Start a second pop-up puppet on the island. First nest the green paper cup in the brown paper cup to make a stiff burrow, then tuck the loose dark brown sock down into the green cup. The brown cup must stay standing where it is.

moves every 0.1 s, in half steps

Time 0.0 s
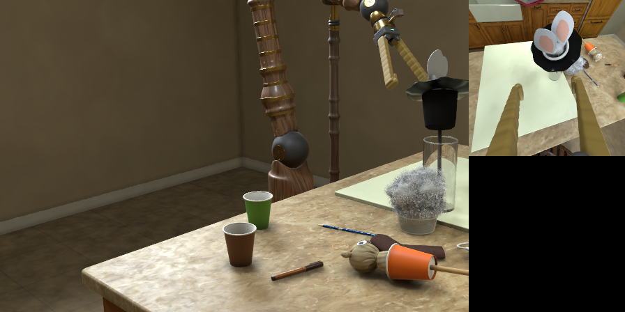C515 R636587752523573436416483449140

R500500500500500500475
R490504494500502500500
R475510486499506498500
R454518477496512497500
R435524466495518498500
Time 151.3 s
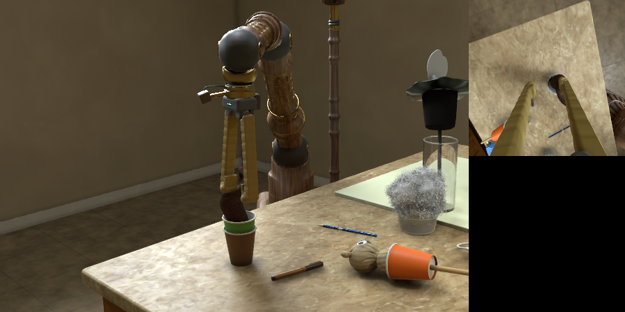C515 R498620609496600498448499585070

R505502504
R503502505
hold
R498504501
R496502497
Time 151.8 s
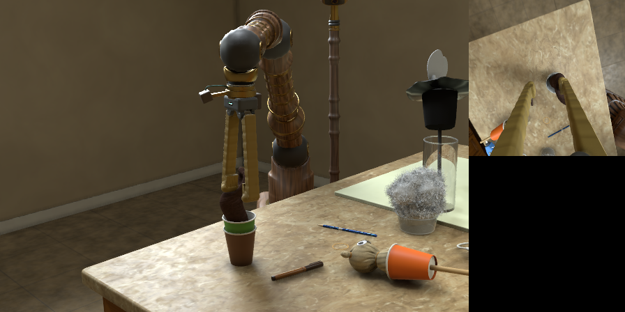C515 R499620610495600498448499585070

R495502496
R494502497
R494502497
R495504498
hold
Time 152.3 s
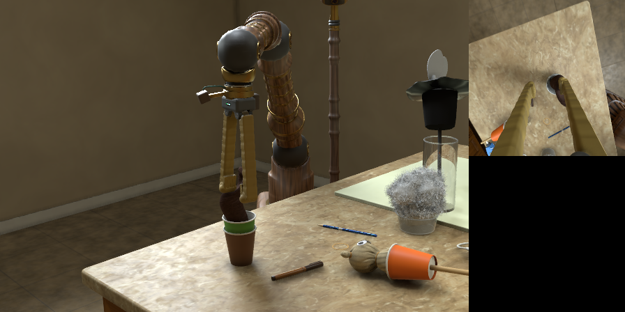C515 R497620609496600498448499585070

R497502504
R498502505
R501504506
R503502505
hold
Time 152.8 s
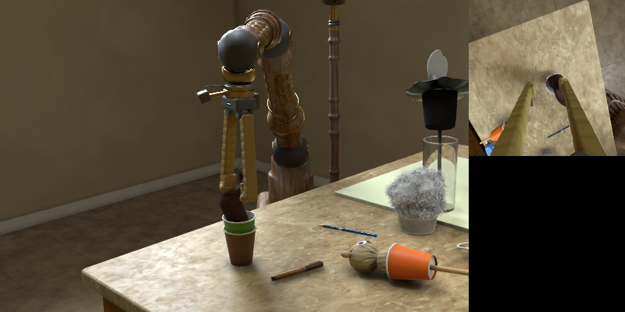C515 R498620610495600498448499585070

R502504499
R503504496
R501504493
hold
hold
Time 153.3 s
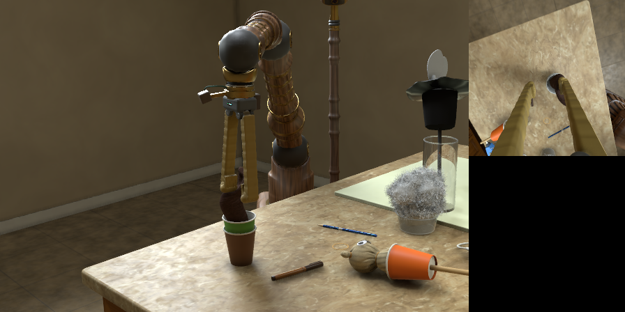C515 R498620609495600498448499585070

hold
R499502498
R500500496
hold
R503500501
R504500503
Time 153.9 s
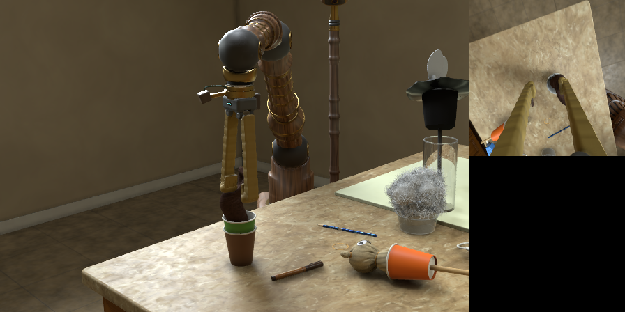C515 R498620609496600498448499585070

R503500505
R500500504
R497500499
R494500497
R494498497
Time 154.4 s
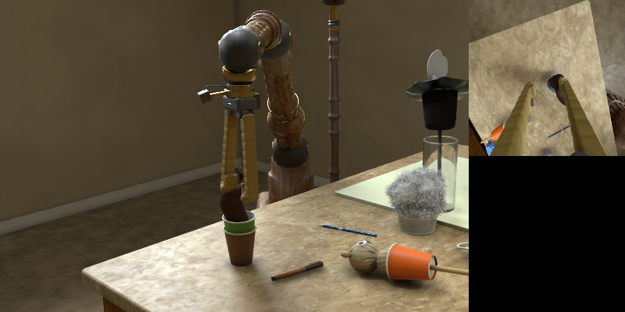C515 R498620609496600498448499585070

hold
R499500503
R501500506
R503500505
hold
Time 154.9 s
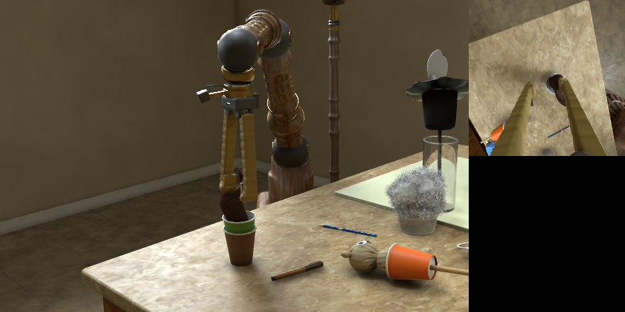C515 R498620610496600498448500585070

R501498497
R500498496
R501500497
hold
hold
R500500500
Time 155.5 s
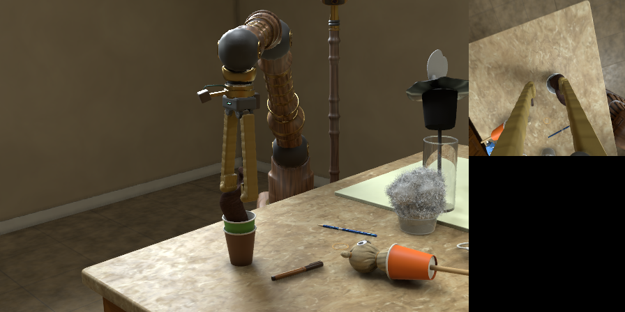C515 R498620609496600498448500585070

R501504497
R500506496
R502506499
R504508503
R502508504
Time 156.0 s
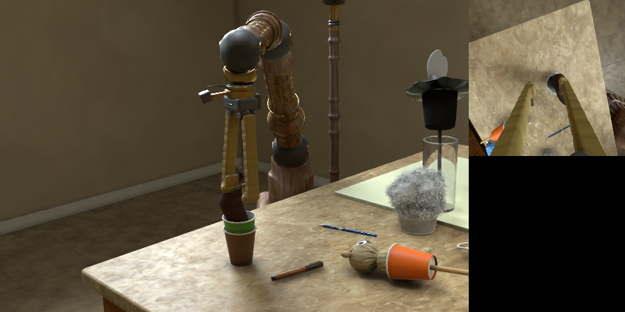C515 R499620609495600498448499585070

R500508504
R498508501
R495508496
R493508495
R492508497
